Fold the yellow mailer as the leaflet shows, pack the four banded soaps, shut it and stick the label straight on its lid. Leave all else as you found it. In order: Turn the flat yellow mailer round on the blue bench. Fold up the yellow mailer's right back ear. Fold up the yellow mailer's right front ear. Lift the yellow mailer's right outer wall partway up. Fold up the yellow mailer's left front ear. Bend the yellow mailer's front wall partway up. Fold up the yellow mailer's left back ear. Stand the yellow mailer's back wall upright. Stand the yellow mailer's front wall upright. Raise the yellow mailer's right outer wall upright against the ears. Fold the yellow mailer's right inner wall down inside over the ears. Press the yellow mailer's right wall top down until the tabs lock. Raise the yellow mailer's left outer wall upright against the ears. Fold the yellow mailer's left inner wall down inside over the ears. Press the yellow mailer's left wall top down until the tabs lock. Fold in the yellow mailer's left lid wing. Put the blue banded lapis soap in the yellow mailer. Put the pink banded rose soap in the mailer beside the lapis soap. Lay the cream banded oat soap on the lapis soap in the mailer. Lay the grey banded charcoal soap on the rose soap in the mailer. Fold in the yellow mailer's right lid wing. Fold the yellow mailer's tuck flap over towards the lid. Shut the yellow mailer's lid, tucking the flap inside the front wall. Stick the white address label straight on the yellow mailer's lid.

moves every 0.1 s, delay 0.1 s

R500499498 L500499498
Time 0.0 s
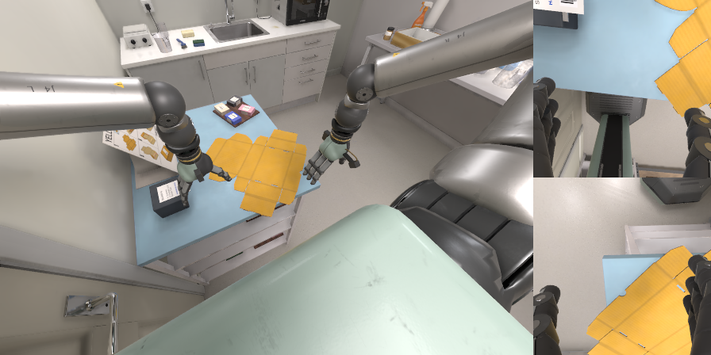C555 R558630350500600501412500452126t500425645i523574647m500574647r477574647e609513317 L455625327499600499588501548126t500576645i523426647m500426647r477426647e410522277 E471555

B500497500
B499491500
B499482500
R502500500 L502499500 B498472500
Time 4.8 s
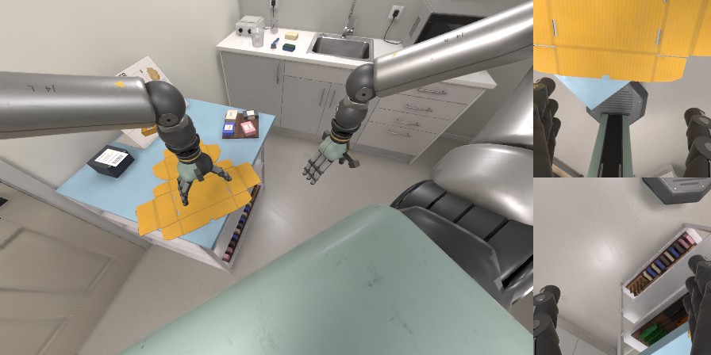C555 R558630350500600500412500452126t500425645i523574647m500574647r477574647e609513317 L455624327499600499588501548126t500576645i523426647m500426647r477426647e410522277 E471555

B505436558
B505436558
B505437558
B506438557
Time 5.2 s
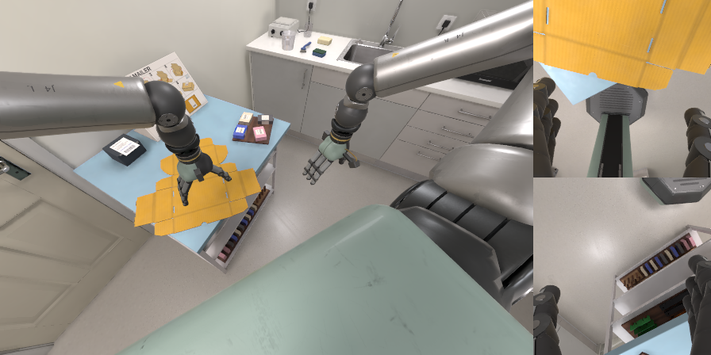C555 R558630350500600500412500452126t500425645i523574647m500574647r477574647e608513317 L455624327499600499588501548126t500576645i523426647m500426647r477426647e409522277 E471555

B505440555
L499500499 B505441553
B505443551
B505445550
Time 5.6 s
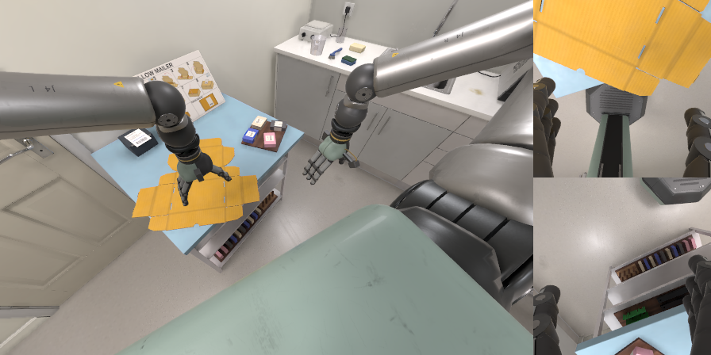C555 R558630350500600500412500452126t500425645i523574647m500574647r477574647e608513317 L455625327499600499588501548126t500576645i523426647m500426647r477426647e409522277 E471555

B504447549
B503450545
B503453542
B504455541
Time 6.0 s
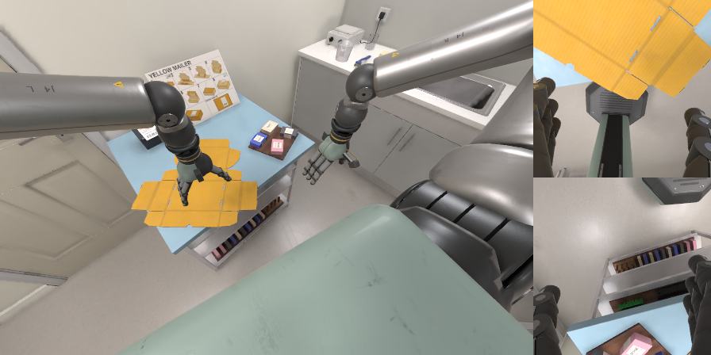C555 R558630350500600500412500452126t500425645i523574647m500574647r477574647e608513317 L455625327499600499588501548126t500576645i523426647m500426647r477426647e409522277 E471555

B503458539
B502462535
B502464533
B503467530
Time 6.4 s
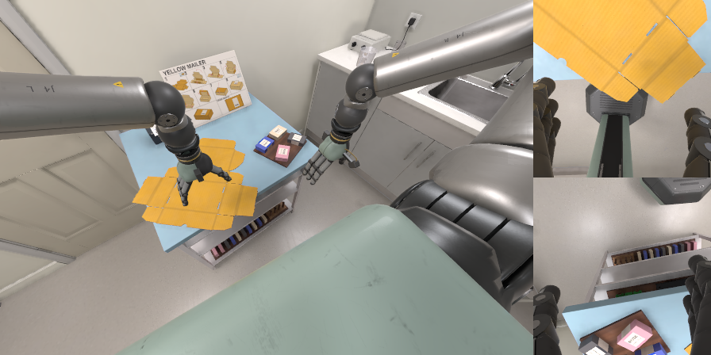C555 R558630350500600500412500452126t500425645i523574647m500574647r477574647e608513317 L455625327499600499588501548126t500576645i523426647m500426647r477426647e409522277 E471555

B502471527
B501475523
B501478520
B501482516
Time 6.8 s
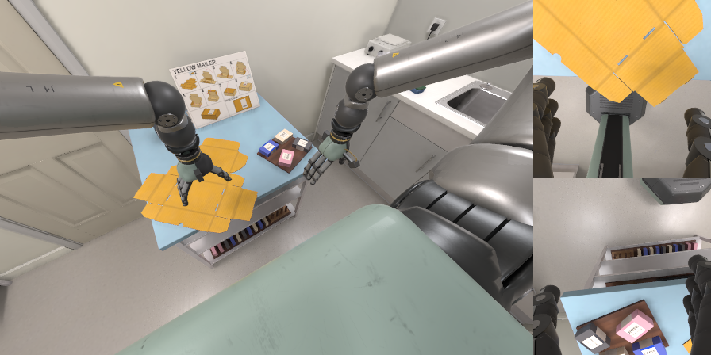C555 R558630350500600500412500452126t500425645i523574647m500574647r477574647e608513317 L455625327499600499588501548126t500576645i523426647m500426647r477426647e409522277 E471555

B501486513
B500490509
B500494505
hold
